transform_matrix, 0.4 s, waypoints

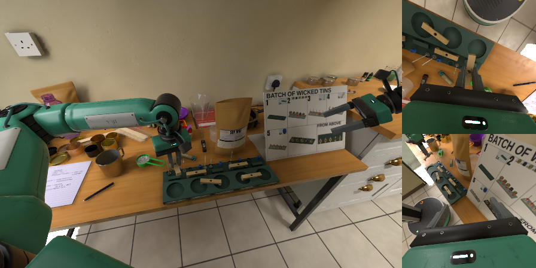R 697 -264 233, 3 77 -64, 100 -4 0, 100. L 452 223 117, 0 0 -100, -67 74 0, 15. Base. Head 18 38. Camera 137 26 528, 75 24 -62, 31 -95 0
right matrix: 0.031 0.999 0.030 0.697 0.638 -0.043 0.768 -0.264 0.769 -0.004 -0.639 0.233; gripper: 0.100
left matrix: -0.745 -0.667 -0.002 0.452 -0.667 0.745 0.001 0.223 0.001 0.002 -1.000 0.117; gripper: 0.015
base: 0.000 0.000 0.000
head: 0.313 0.662

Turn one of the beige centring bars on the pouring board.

right matrix: 0.031 0.999 0.030 0.697 0.638 -0.043 0.769 -0.264 0.770 -0.004 -0.639 0.233
left matrix: -0.508 -0.862 -0.004 0.453 -0.862 0.508 0.000 0.227 0.002 0.004 -1.000 0.120; gripper: 0.000
head: 0.311 0.663
